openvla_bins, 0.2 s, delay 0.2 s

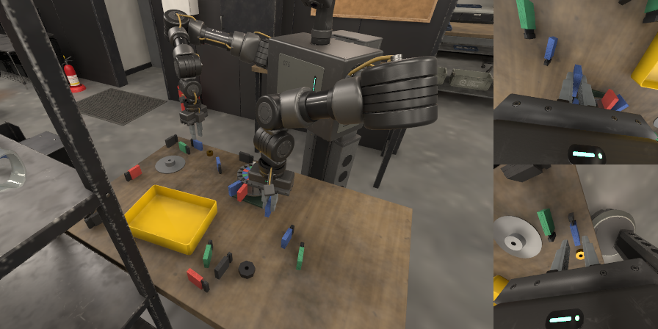R -212 -126 1118, 1 80 60, 61 -48 63, 25. L 64 115 738, 0 80 60, -93 -22 30, 11. Base. Camera 641, -1 -80 -60

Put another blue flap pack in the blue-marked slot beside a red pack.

128 128 128 128 128 128 57 119 116 153 130 114 117 0 128 128 128
